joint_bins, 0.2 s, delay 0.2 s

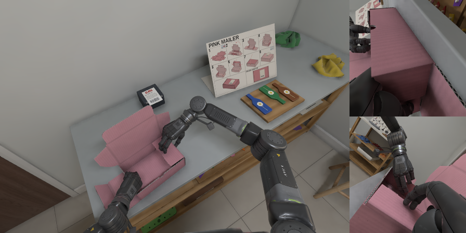R joints 79 43 -61 72 131 -78 -77, 553 -149 829, -5 44 -90, -12 89 44, 52, tips 15 13 124, 24 80 125, 6 81 125, -10 40 66, -22 39 59. L joints 79 44 -87 122 14 -50 2, 546 67 779, 80 13 -58, -17 99 -1, 0, tips 11 -41 123, 24 -54 126, 6 -54 124, -10 -43 56, -22 -42 51. Torso joints 153. Base. Camera 164 -11 1561, 56 -26 -78, -50 -86 -8

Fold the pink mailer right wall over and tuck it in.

119 128 133 123 133 129 118 82 128 129 128 128 127 128 128 126 128 128 128 127 129 128 127 128 128 128 128 128 128 128 0 128 128 128 128 128 128 128 128 128 128 128 128 128 128 128 128 128 128 128
